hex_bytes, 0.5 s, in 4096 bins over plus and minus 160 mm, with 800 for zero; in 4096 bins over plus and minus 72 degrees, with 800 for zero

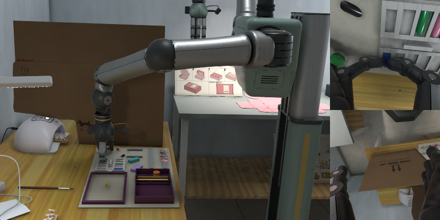R 143 132 1674, 0 100 0, -2 0 -100, 126, tips 0 -75 145, 23 74 147, 0 74 147, -23 74 147. L -207 550 1296, 0 100 4, 6 4 -100, 2, tips 0 11 129, 23 -91 138, 0 -8 131, -23 -91 138. Base. Camera 565, 1 27 96, 100 -3 0

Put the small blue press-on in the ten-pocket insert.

800800800800800800000800800800800800800800800800800800800800800800800800800F2B8008368078007EC7FA8007B181A8007ED7F4800800800
